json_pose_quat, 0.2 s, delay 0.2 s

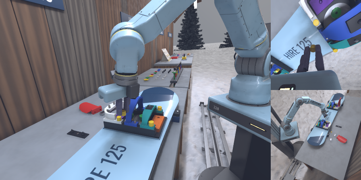R 650 45 146, 9 -15 -98, -90 -43 -2, 15. Base. Camera 715 425 325, -25 -92 -30, -96 28 -7
{"arm": {"position": [0.650, 0.045, 0.146], "rotation": [0.038, 0.841, -0.534, 0.078], "gripper": 0.015}, "base": [0.000, 0.000, 0.000]}

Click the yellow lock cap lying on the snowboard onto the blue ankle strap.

{"arm": {"position": [0.608, 0.031, 0.139], "rotation": [0.033, 0.883, -0.460, 0.082], "gripper": 0.009}}
